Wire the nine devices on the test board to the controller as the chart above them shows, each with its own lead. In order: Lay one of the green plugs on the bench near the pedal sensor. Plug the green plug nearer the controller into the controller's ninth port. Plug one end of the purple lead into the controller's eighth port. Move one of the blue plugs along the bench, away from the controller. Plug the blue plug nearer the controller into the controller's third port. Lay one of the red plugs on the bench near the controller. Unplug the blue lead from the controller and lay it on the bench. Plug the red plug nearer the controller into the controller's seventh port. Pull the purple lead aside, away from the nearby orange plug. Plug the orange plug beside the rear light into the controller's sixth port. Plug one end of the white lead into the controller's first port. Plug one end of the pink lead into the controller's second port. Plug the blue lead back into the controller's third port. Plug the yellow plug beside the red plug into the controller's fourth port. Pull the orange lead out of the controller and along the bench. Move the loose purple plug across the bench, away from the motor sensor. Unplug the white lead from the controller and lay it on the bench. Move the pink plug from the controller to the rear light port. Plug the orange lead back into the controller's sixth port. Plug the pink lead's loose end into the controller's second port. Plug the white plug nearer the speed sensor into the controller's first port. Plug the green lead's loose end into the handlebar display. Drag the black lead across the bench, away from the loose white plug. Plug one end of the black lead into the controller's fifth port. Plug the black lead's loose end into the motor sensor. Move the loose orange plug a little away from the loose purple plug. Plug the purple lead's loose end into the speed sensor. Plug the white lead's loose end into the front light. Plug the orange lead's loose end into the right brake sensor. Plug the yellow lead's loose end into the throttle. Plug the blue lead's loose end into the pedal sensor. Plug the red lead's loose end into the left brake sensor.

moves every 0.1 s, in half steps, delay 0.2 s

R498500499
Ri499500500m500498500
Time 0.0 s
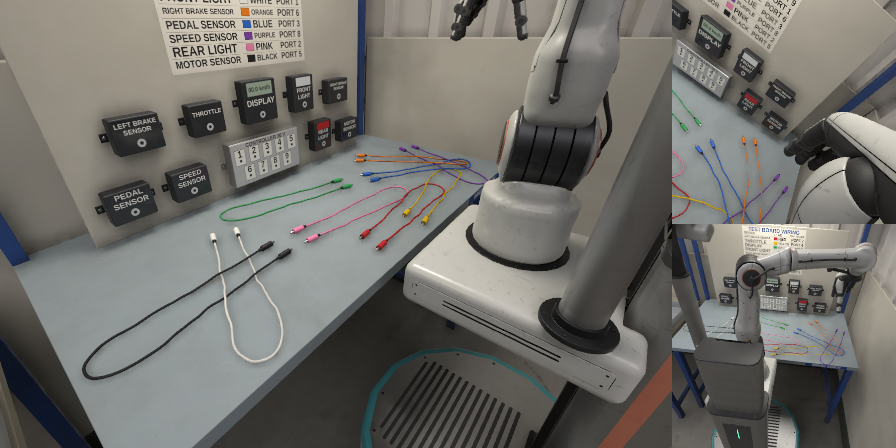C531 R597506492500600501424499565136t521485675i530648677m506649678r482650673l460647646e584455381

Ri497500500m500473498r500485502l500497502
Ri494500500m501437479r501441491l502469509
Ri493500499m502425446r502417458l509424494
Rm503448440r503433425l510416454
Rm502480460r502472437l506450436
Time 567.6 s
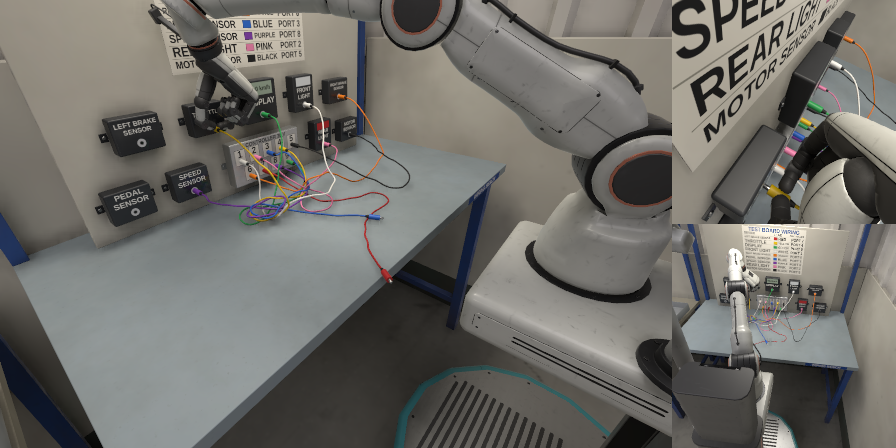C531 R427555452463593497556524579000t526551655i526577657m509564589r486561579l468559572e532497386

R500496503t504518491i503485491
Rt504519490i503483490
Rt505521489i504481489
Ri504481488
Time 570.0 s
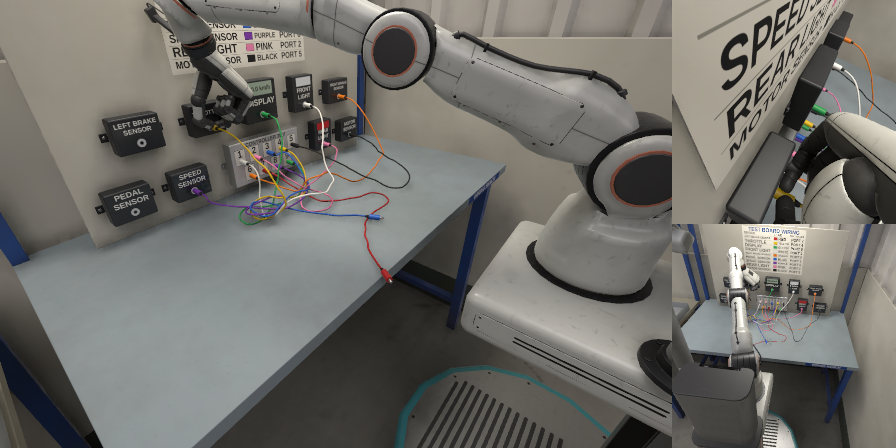C531 R424554454463593499558524578000t521553655i526579658m509564589r486561579l468559572e527509388

hold
hold
Rt504516491i504483489
R506496499500498500500t504514492i503485491
Rt504512493i503487492
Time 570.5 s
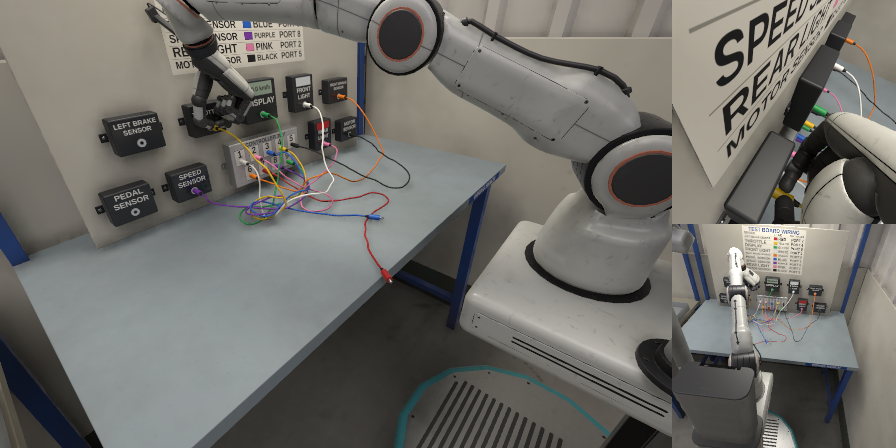C531 R425554454463593498557524578000t522553655i526578658m509564589r486561579l468559572e528505388

R507496498t503511494i503488493
Rt502510495i502489494
R504496498502498501500t501509495i501490494
Ri501490495
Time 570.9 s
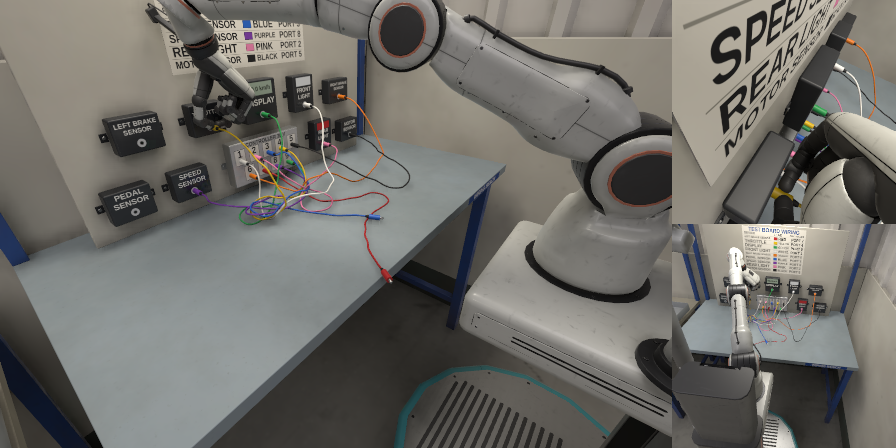C531 R425555454463593498557524579000t523552655i527578658m509564589r486561579l468559572e529503387

R504496498500500500500t502509496i502491495
Rt502508496
hold
Rt501506497i501493497
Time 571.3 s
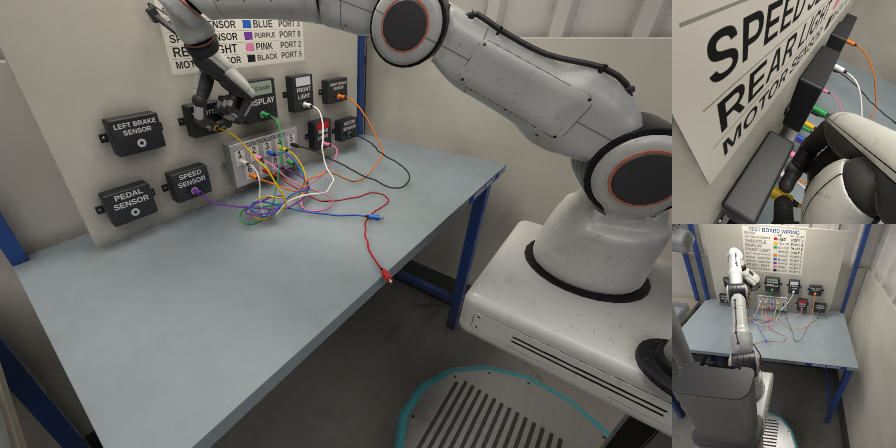C531 R425555454463593498556524579000t523552655i526578658m509564589r486561579l468559572e529503387

Rt500502499i500498499
Rt500499500i500501500
Rt500499500
Rt500498500i500502500
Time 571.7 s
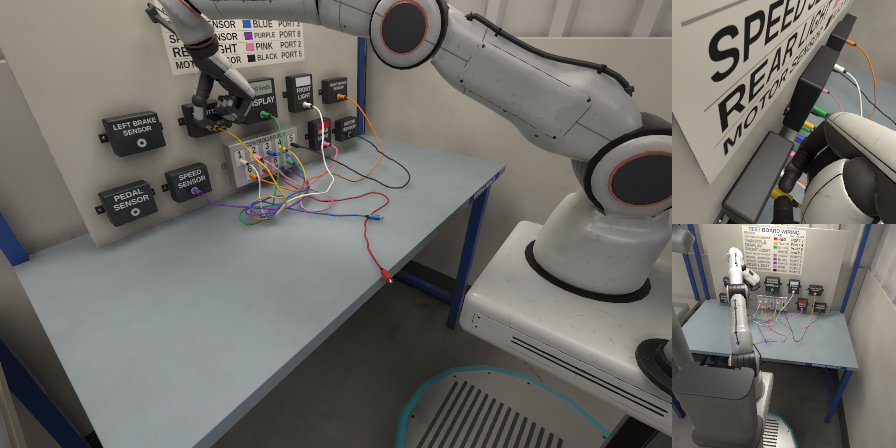C531 R425554454463593498556524579000t523552655i526578658m509564589r486561579l468559572e529503387

Rt500497500i500502500
Rt500494500i499507499m500499502r500499502l500499502
Rt501495500i499508499m500499508l502496504
Rt501498499m500499508r500497508l501499506
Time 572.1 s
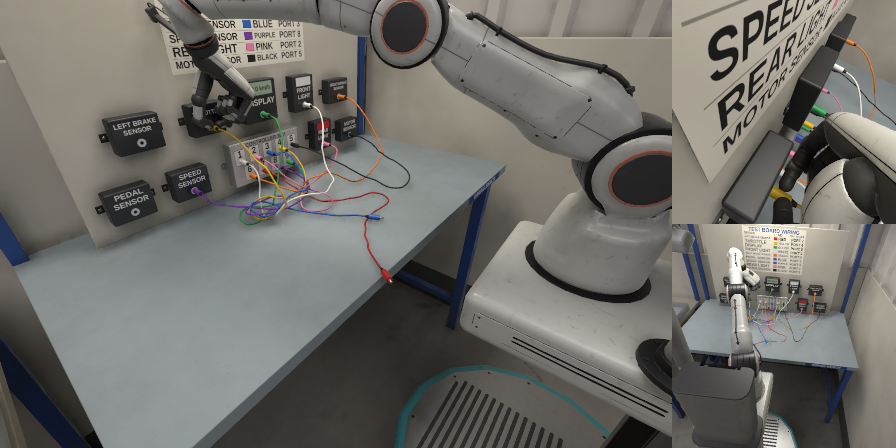C531 R425554453463593498556524579002t523549655i526581658m509564589r486561579l468559572e529503387

Ri500502500m500500509r500498505l502497506
R507494500m500499508r500496506l501499507
R517478498i500499500m500500503r500497505l501499506
R530462497498494496500m500500503
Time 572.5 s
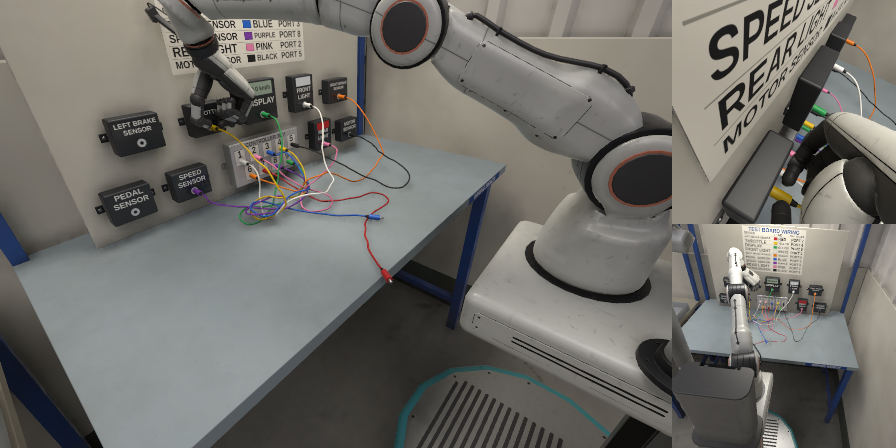C531 R425554453463593498556524579009t524545654i525588657m509563598r486558586l469556578e529503387

R544460498492476487500m500500503r500500503l500500502
R556474499486456475500t500498501i499502500r500501502
R555488496483448472500
R552498497480446473500r500501502
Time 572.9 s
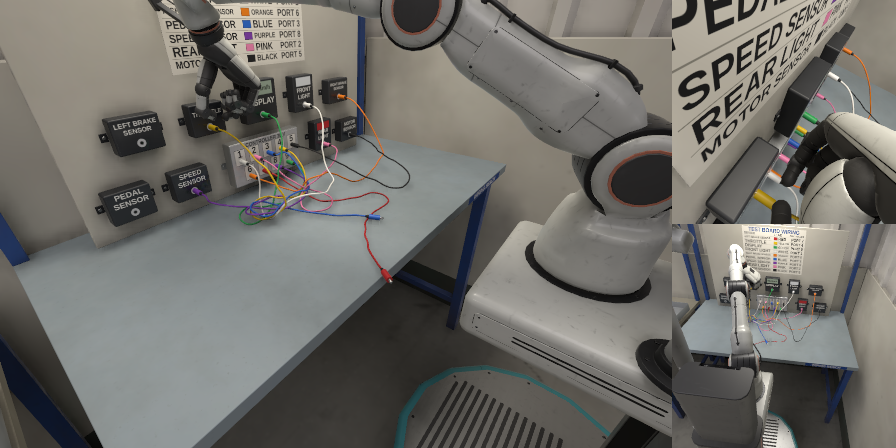C531 R431548453468594493550523583008t524546654i525588657m509562604r486555591l470555584e534496387

R551506495480444473500
R550510497481442476500r500501501
R548510496481444478500
R552512497479444477500
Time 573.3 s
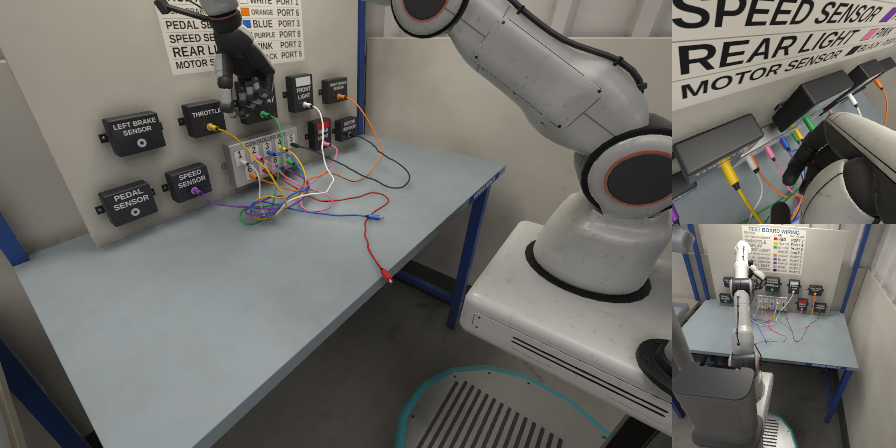C531 R444548451496596472518528594011t524544655i525590657m509562605r486556594l469555584e537493391

R549514494477444481500
R549516494476442482500
R552518494478442483500
R550518493476444485500
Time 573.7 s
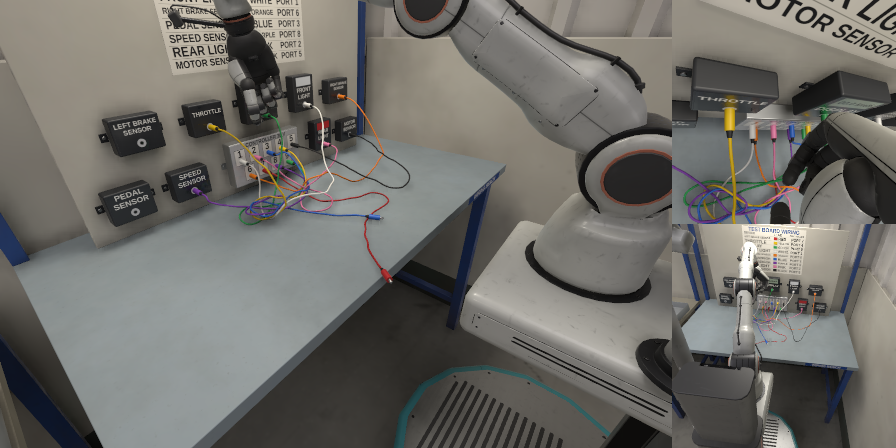C531 R455551449525589462483542589011t524543655i525590657m509562605r486557594l469555584e539494394

R549518494475444487500
R550520493474444488500
R550520493471442489500
R549518491472444491500
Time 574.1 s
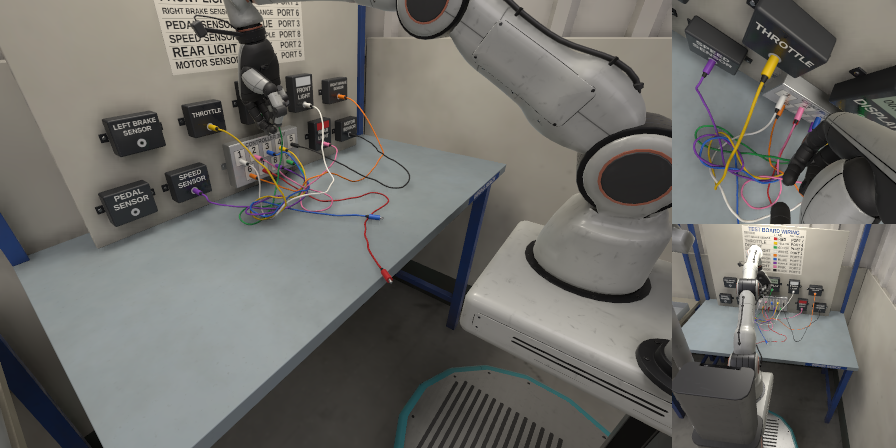C531 R467554448551578465454560566011t524543655i525590657m509562605r486557594l469555584e540494397

R549522491470444493500
R552520491469446495500
R552520491467446498500
R549520491466446499500
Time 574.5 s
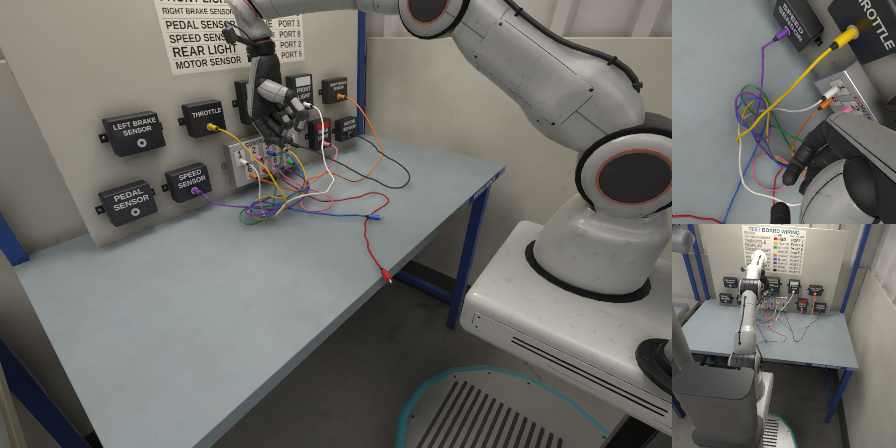C531 R478559447570568477438574527011t524543655i525590657m509562605r486557594l469555584e542494399

R549520491464448501500
R550522490463448503500
R550520490464450505500
R550520490461452509500
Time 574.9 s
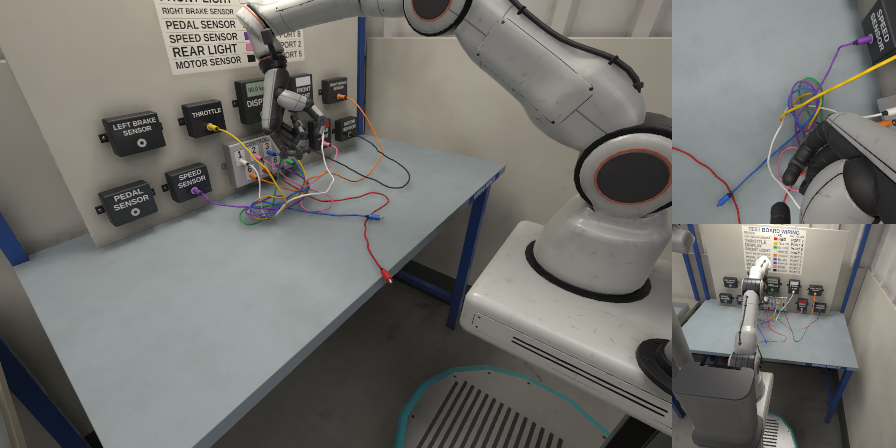C531 R489564446577563491437575481011t524543655i525590657m509562605r486557594l469555584e544493401

R552522491460452510500
R552524491460454513500
R552524491458456516500
R550522493457460521500
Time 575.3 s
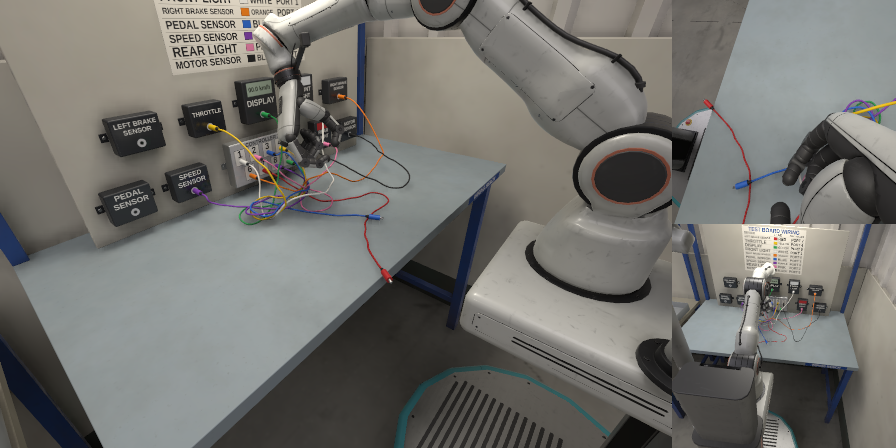C531 R500569444574568503448559438011t524543655i525590657m509562605r486557594l469555584e547491403

R552528494457462525500
R549532494457464525500
R544544495461472523500
R538552496468480516500
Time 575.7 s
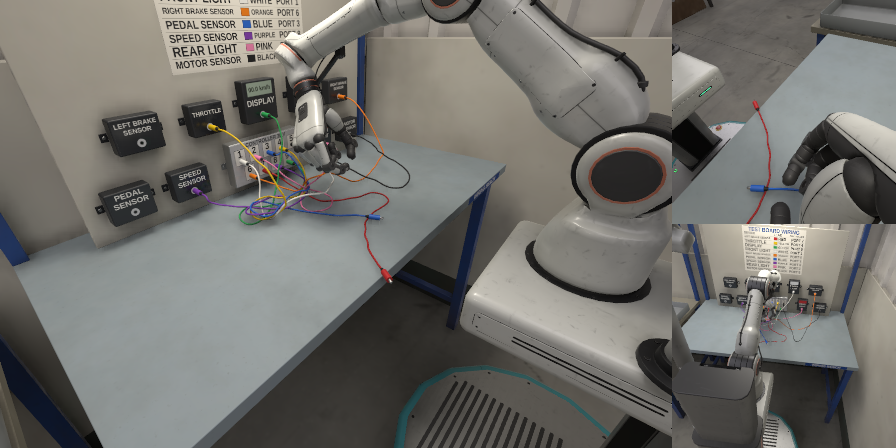C531 R510576443560580502466528410011t524543655i525590657m509562605r486557594l469555584e551489406

R527552497478490506500
R510542497490498497500
R503524500495500496500
hold
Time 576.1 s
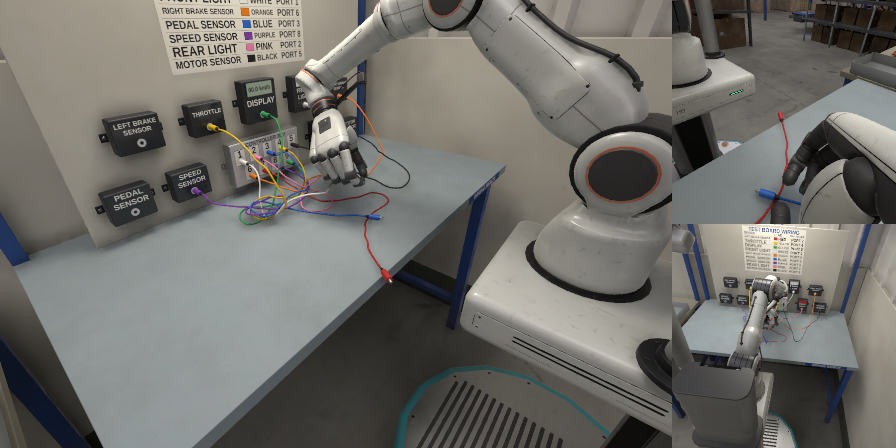C531 R517588441549586491480501402011t524543655i525590657m509562605r486557594l469555584e552494412

hold
R501498498
R502502497t500499499
R507512488501496498500
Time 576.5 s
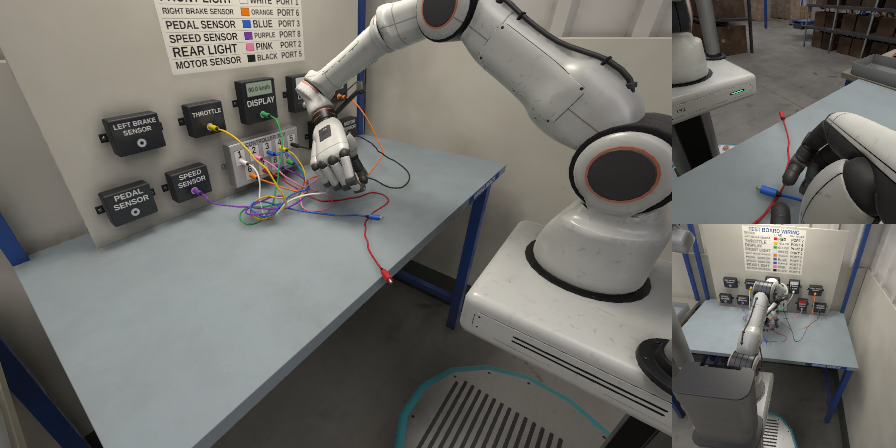C531 R517590441550586489480499402011t524543655i525590657m509562605r486557594l469555584e551496412

R511522478501490498500
R513528475502488501500
R513528475502488501500
R513528475500488500500
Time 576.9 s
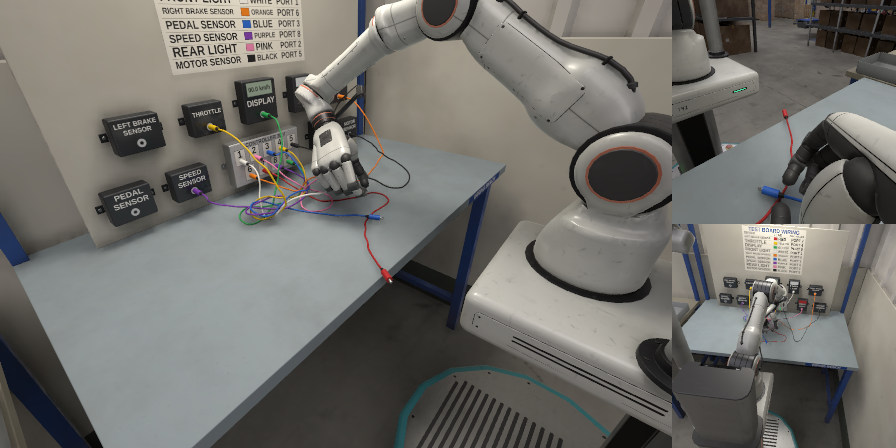C531 R518593439552585491484500401012t524543654i525590657m509562605r486557594l469555584e551495411

R513530475500488500500
R513530475499490502500
R512526477499490502500
R509522484
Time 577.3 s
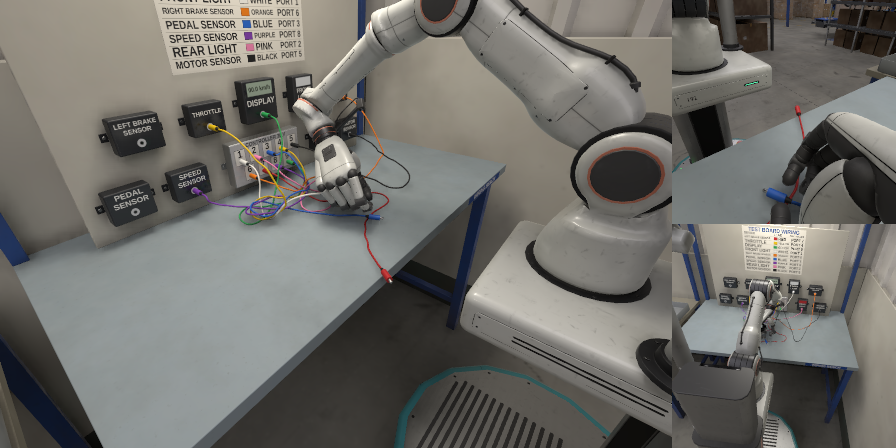C531 R521600434552585497493501400012t524543654i525590657m509562605r486557594l469555584e549494408

R503516492502498501500
R501510498
R501508498
R501506498
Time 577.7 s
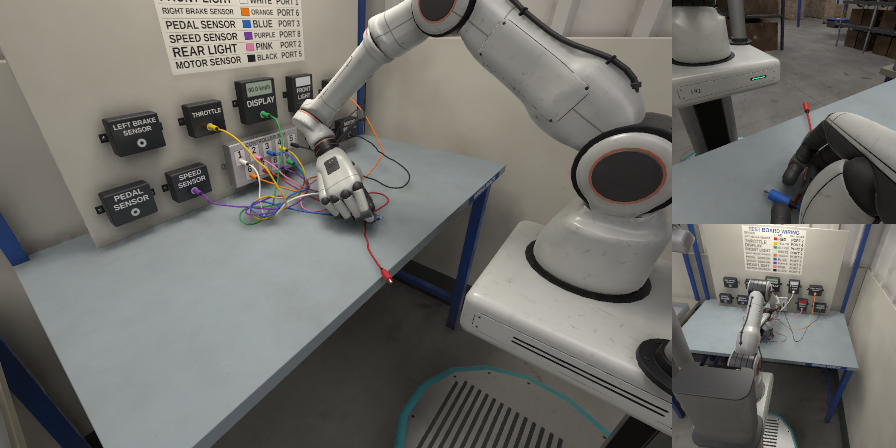C531 R522605431552585499498501400012t524543654i525590657m509562605r486557594l469555584e548494407

R501504498
hold
hold
hold
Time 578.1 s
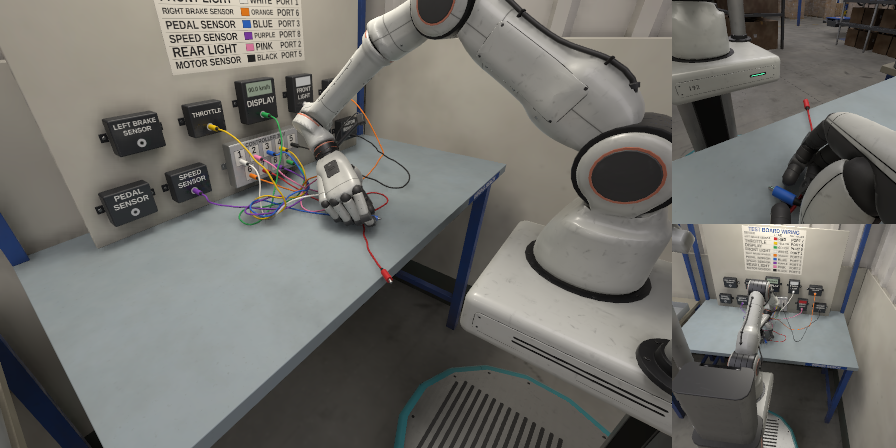C531 R522607430552585500498501400012t524543654i525590657m509562605r486557594l469555584e548495407

R503490500
R501482498t501500501
R497484500499500502500
R492494501
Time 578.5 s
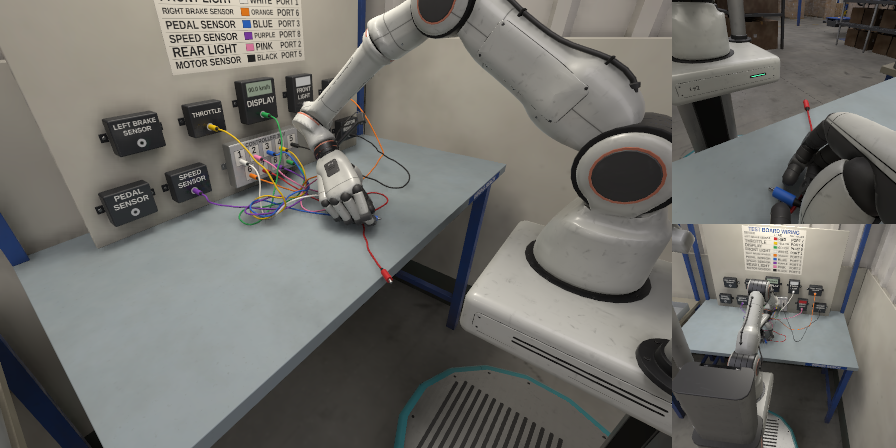C531 R522605430552586500498501400012t524543654i525590657m509562605r486557594l469555584e548494407

R494504501
R500508497
R502508497
R502506497
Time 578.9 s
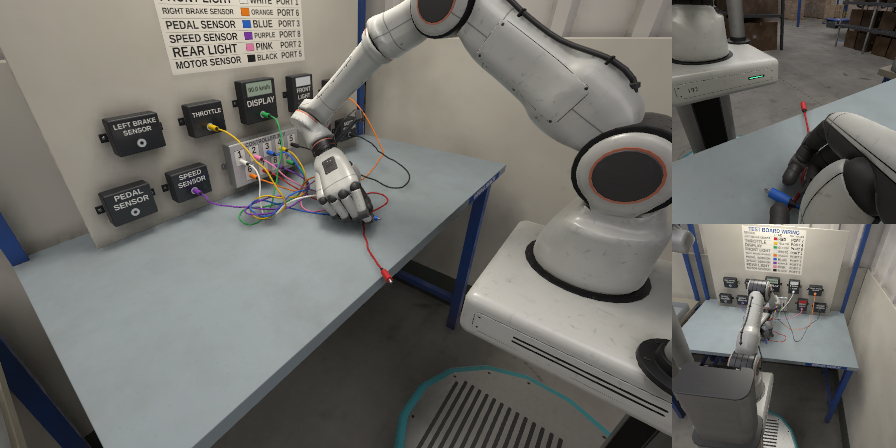C531 R521605430551586499498500400012t525542655i525590657m509562605r486557594l469555584e548494407

R501504498
R501502498
hold
Rt499500500
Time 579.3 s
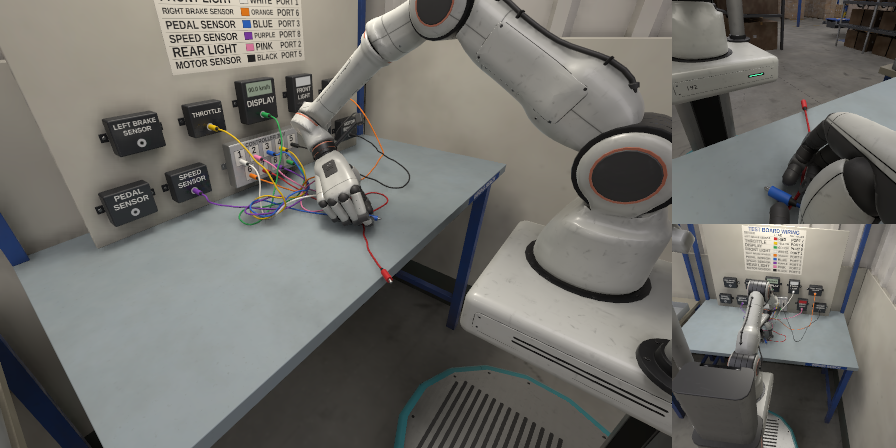C531 R521607430551586499498500400012t525542655i525590657m509562605r486557594l469555584e547495407

hold
Rt499501499
Rt500503500i501496500
Rt500505500i501494500
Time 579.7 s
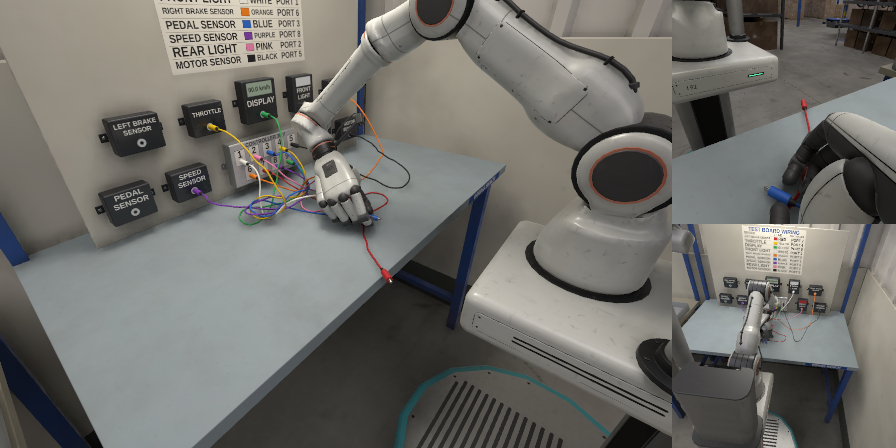C531 R521607430551586499498500400012t525543655i525590657m509562605r486557594l469555584e547495407

hold
Rt500503500i501494500
Rt500502500i501494500
Rt500503500i501494500
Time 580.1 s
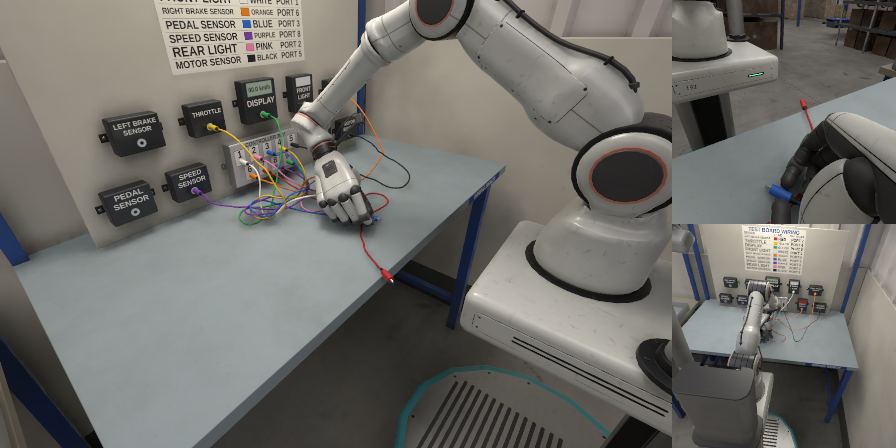C531 R521607430551586499498500400005t525547655i526584657m509562605r486557594l469555584e547495407

Rt500504500i500494500
Rt500504499i500499499
Rt500503498i500496497
Rt500505498i501494497m500500497r500500497l501501498
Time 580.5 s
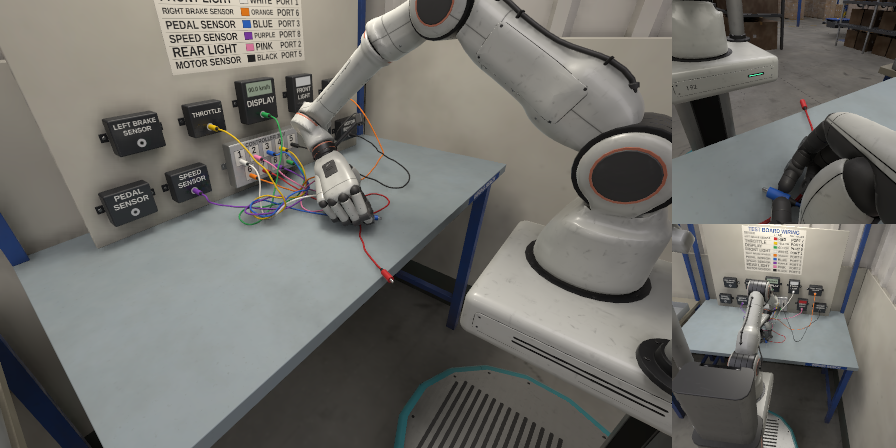C531 R521607430551586499498500400000t525550655i526578658m509562605r486557594l469555584e547495407

Rm500500496r500500496l501501497
Rt501505498i501494497m500500495r500500496l501501497
Rt501506497i501493496m500500495r500501496l500501497
Rt501507497m500500496r500501496l500501497
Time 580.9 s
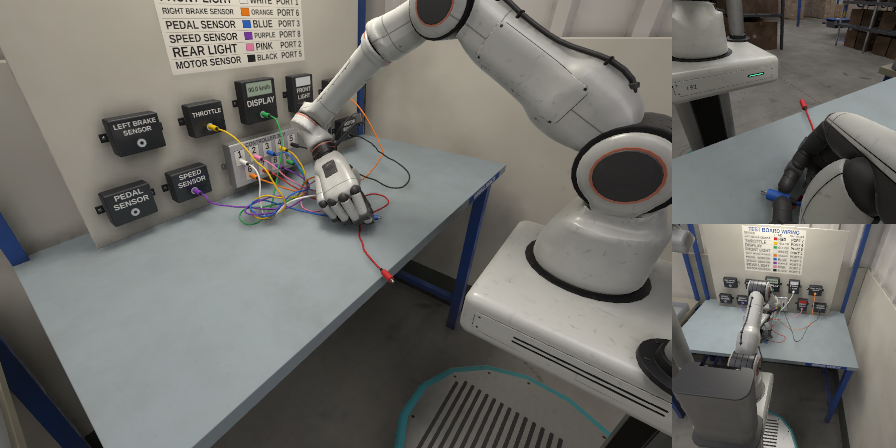C531 R521607430551586499498500400000t524550655i526577657m509562601r486557590l470556581e547495407

Ri502492496m500500496r500500496l500501497
Rt501508497i502491496m500500496r500501496l500501497
R503500500m500500496r500501496l500501497
R503504500t501507497i501492496m500500496r500501496l500501497
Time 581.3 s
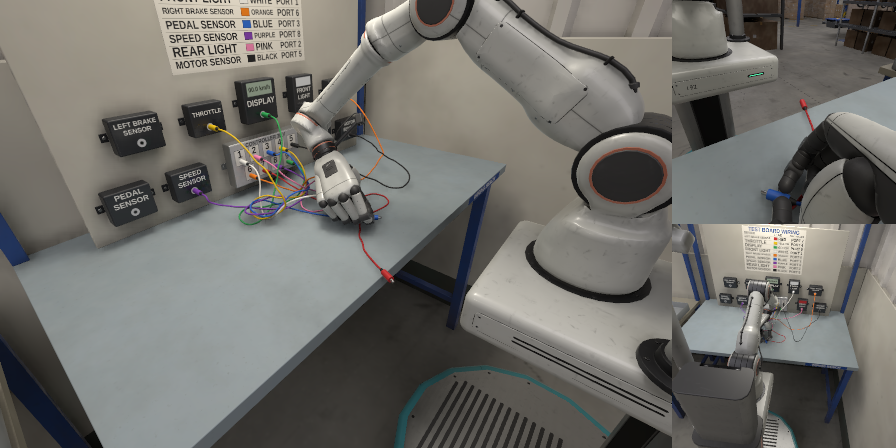C531 R521607430551586499498500400000t524550655i527577657m509562596r486558586l469558578e547495407

R502506501i501493496m500501496r499501497l500501497
R503508500m500501497r499501497
R503508500m500501498r499502498l501500498
Ri501492496
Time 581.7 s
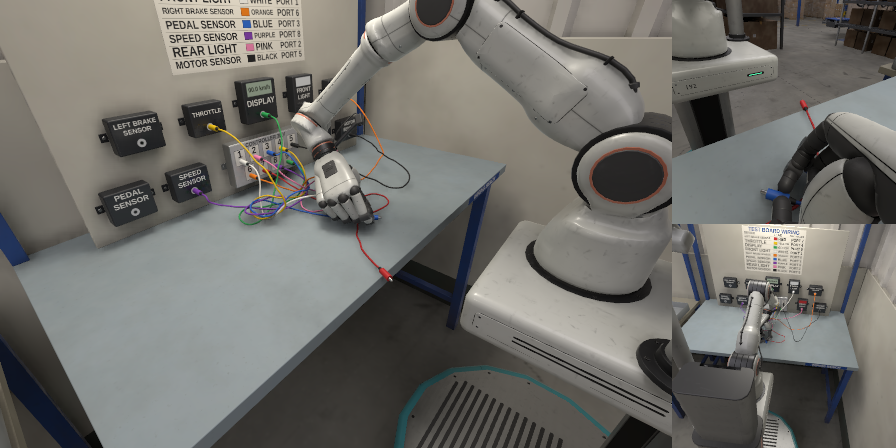C531 R521607430551586499498501400000t525550654i527577658m509563591r486559581l469559574e547495407

R504506501497500500500r500502499l500500499
Rt500508498m500500499
Rt500507498
Rt501510496i502489494m500500501r500500501l501500501
Rt501515494i503485491m500500502r500499502l501499502
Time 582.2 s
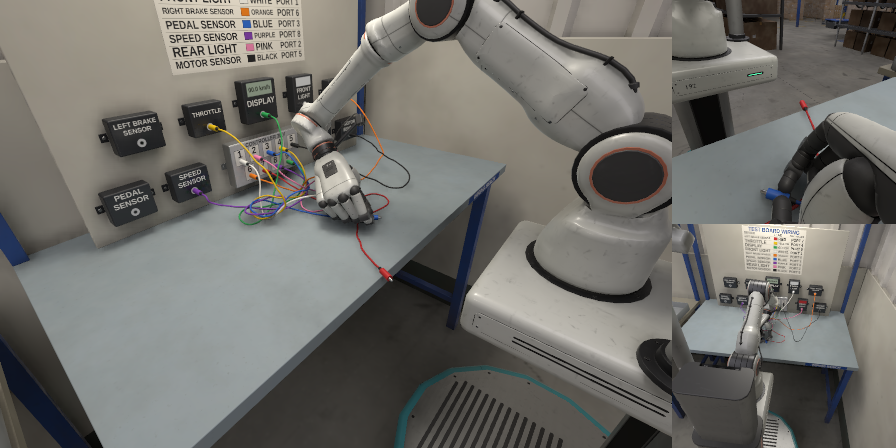C531 R521607430551586499497500400000t525550654i526577658m509564589r486561579l468559572e547495408

Ri503484491m500499502
Rt501516493i501484490m500499502
Rt501516493i500483490
hold
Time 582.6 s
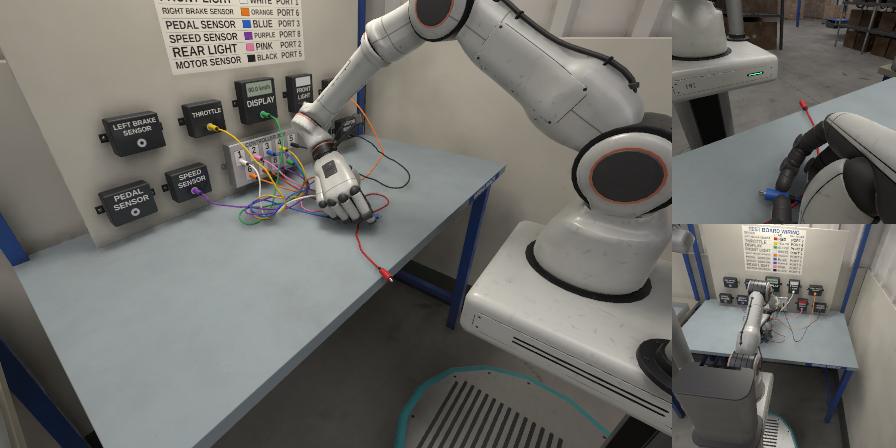C531 R521607430551586499498500400000t525551654i529577658m509563591r486560581l469558574e547495408

Rt502517492i502482489m500501499
hold
Rt502519491i502481488r500500499l501501500
hold
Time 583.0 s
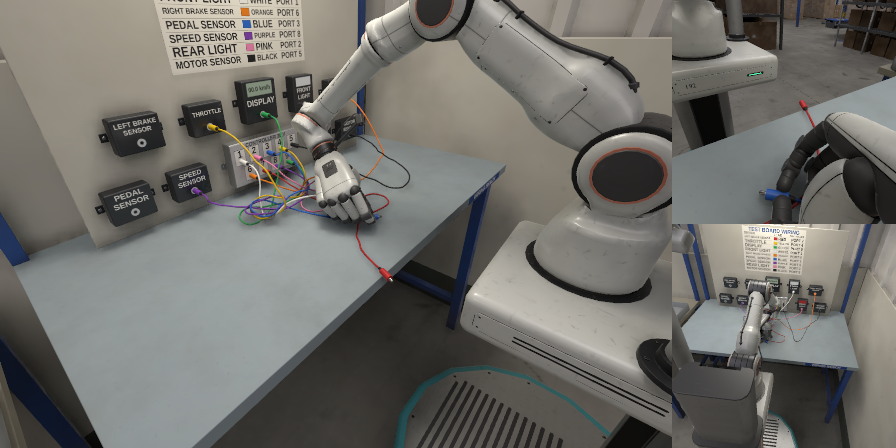C531 R521607430551586499497500400000t525551654i527577658m509563591r486560581l469558574e547495408

Rt502520491i504480487m500500499r500501499l501501499
Rt502519491i504481488
R503504500t501512494i502489492m500500503r500499502l501499502
Rt500502499i500502497m500498509r500498506l501497507
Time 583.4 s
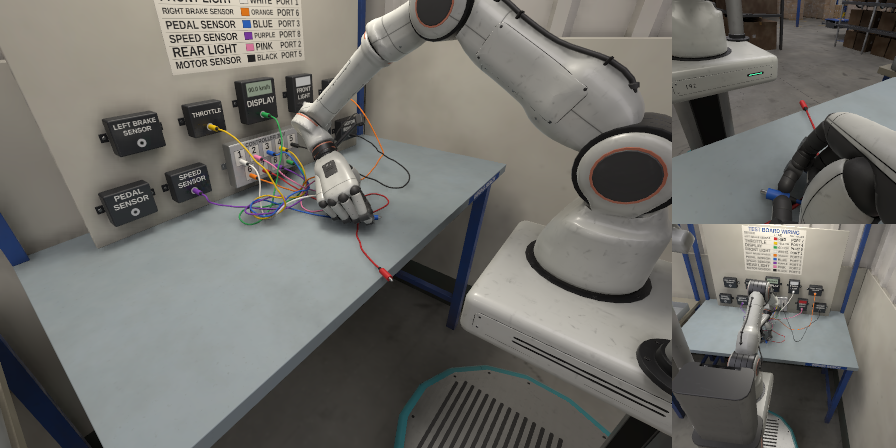C531 R521607430551586499497500400000t525551654i526577658m509564591r486560581l469559573e547495408

R504506498t500496500i499509498m499498513r500497510l501497509
Rt499494501i499510500r500498508
Rt499493502i499508501m500500506r499501504l500499505
R503504500i499502501r500500503
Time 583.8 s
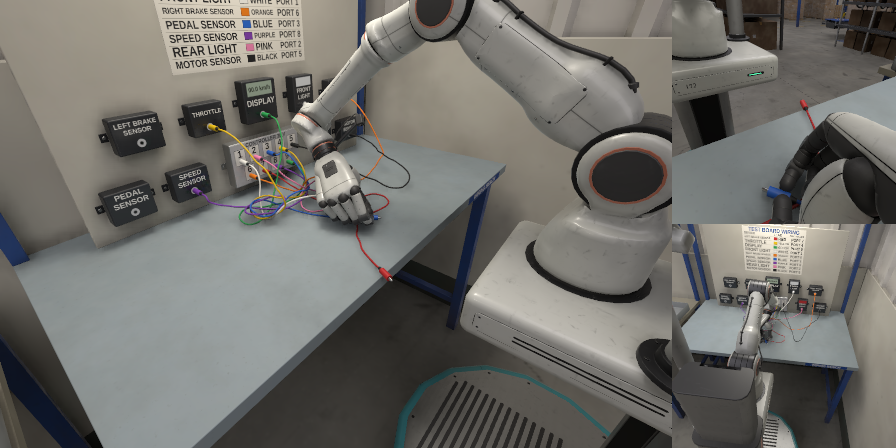C531 R521607430551586499498500400000t525551653i526581656m509561599r486558587l470556580e547495408

Rt498494503
Rt498494503i500499500
R503504502500500500500t497494503
Rt497494503
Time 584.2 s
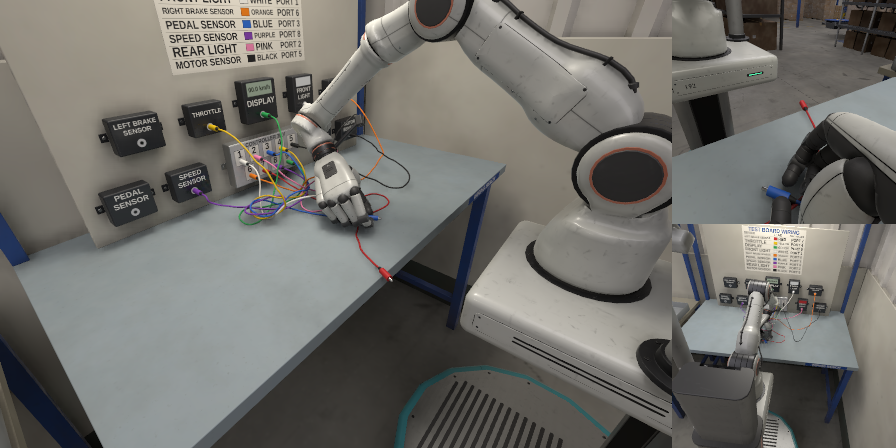C531 R521607430551586499497500400005t526548653i525588657m509561605r486558593l470555585e547495408

R504504501t497494504
Rt498502502i501495500
Rt499503502
Rt499503501i501495500
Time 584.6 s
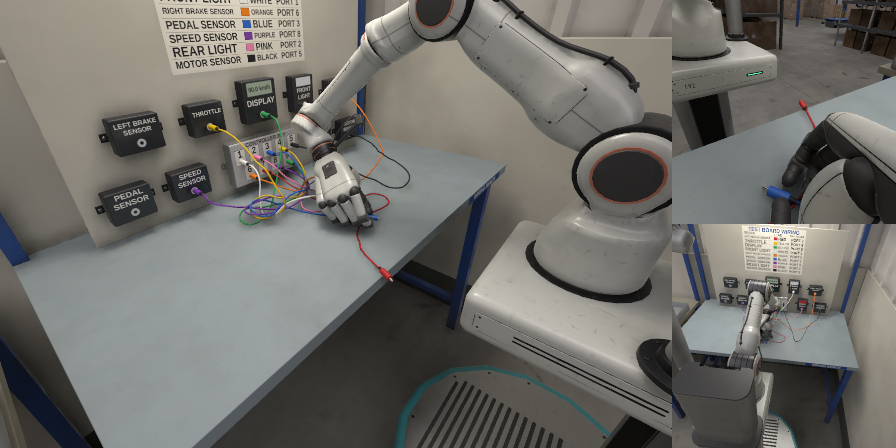C531 R521607430551586499497500400006t526547653i525588657m509561605r486557593l470555585e547495408

Rt498503501i500494500
Rt498497501
Ri500494500
Rt499505498i501493496m500500499r500500499l501501499
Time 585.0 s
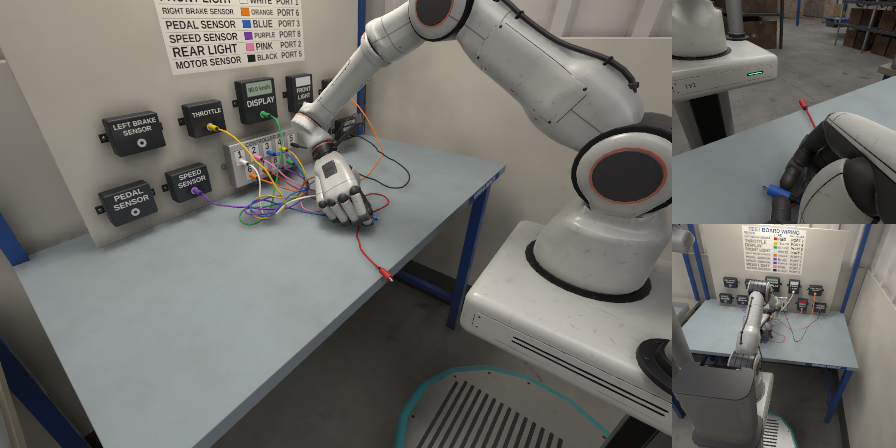C531 R521607430551586499497500400000t526550654i526581657m509561605r486557593l470555585e547495408

Rt501514495i503487492m500500496r500500496l501501496
Rt501521491i504482488m500499495
Rm500500495r500500496l501500496
Rm500500495r500500496l501501496
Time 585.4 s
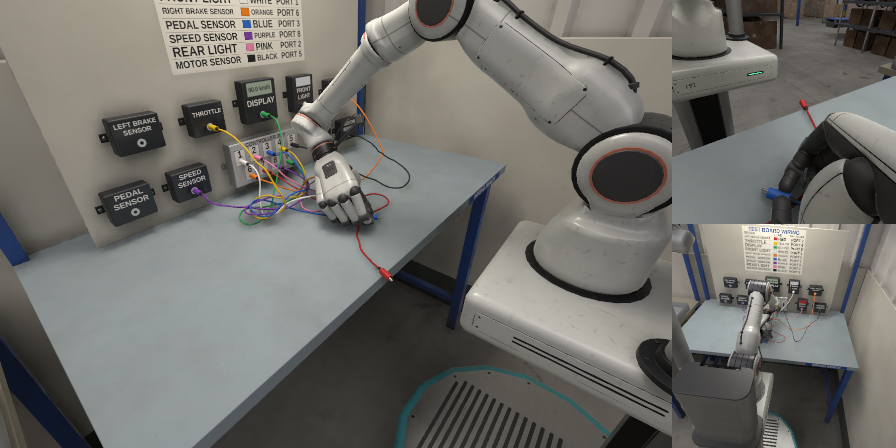C531 R521607430551586499497500400000t526550653i526577656m509561603r486558592l470556583e547495408

Rm500500495r500500496
Rm500500496r499501496l500501497
Rm500500496r499501496l500501497
Rm500500496r500501496l500501497
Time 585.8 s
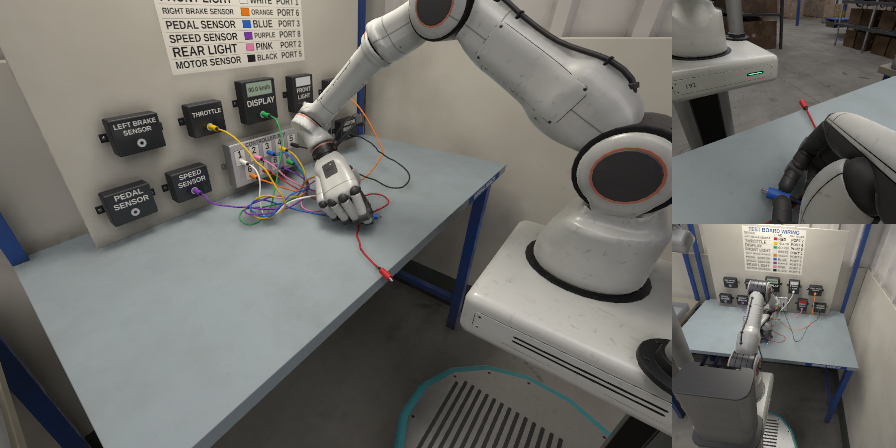C531 R521607430551586499497500400000t525550654i526577656m510561596r486557586l470557577e547495408

R504502498m500501496r500501497l500501497
R504494498
R502482497t502520491m500502498r499502498l500501498
R501466498i504483490
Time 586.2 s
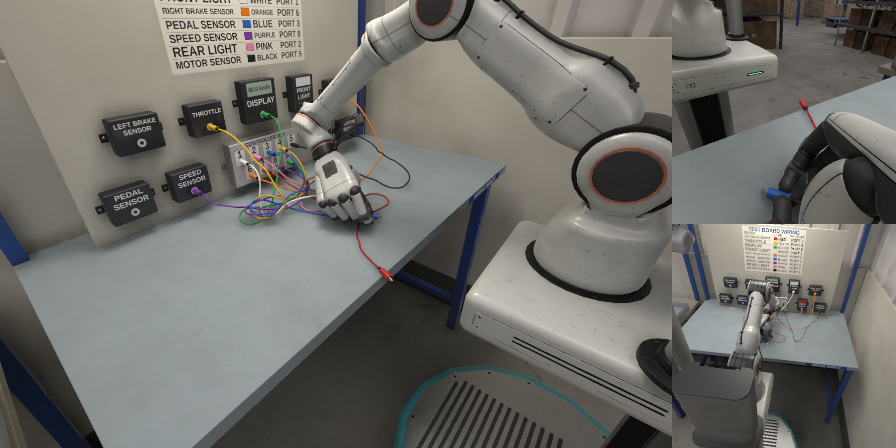C531 R521607430551586499497500400000t525551654i526577656m510562591r486559581l470558574e547495408

R501454498t502515493i503486492m500502498r500502498
R503448500t501510496i502490495r500502498l500501499
R503448500
R501456498t502513494i502488493r499501500
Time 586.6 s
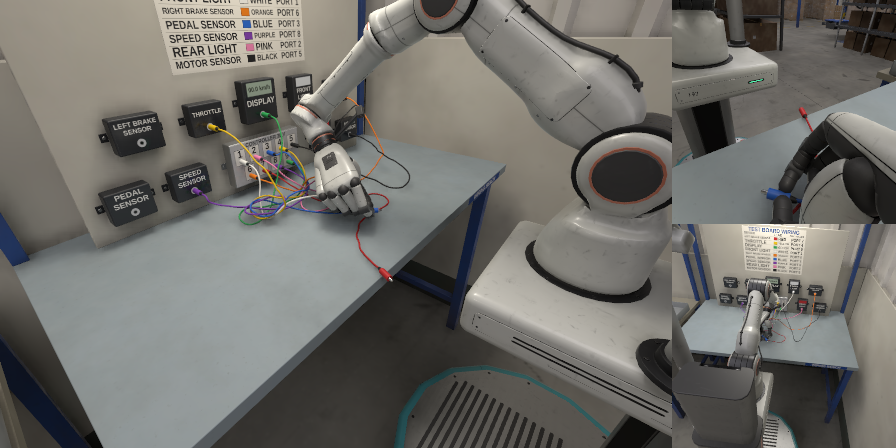C531 R521601430551586499498500400000t524551654i526577657m510564589r486560579l469559572e549492406

R501470498t502515493i503486492m500500501l501499501
R502486501t502517492i503485491
Rt502516492
Rt502511494i501489493m500500499r500500499l500500499
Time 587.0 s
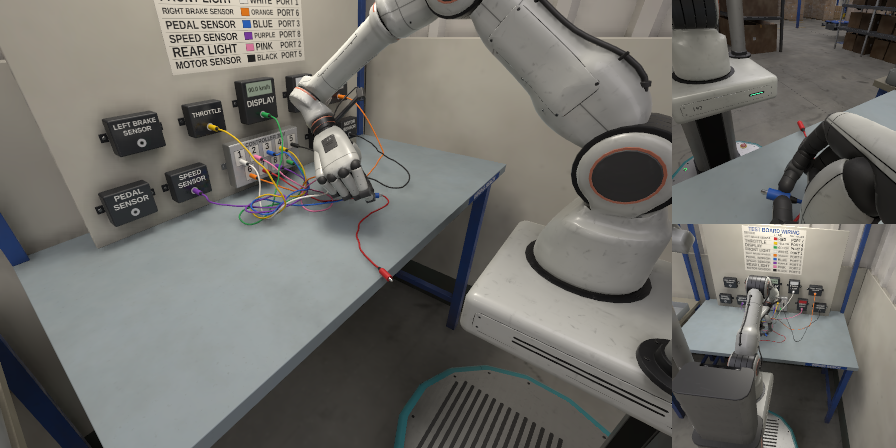C531 R521591430551586499498500400000t524551655i527577657m510565588r485562579l468560572e551488404

Rt502509496i502491495
hold
Rm500500501l501500501 B500505500
B500516500
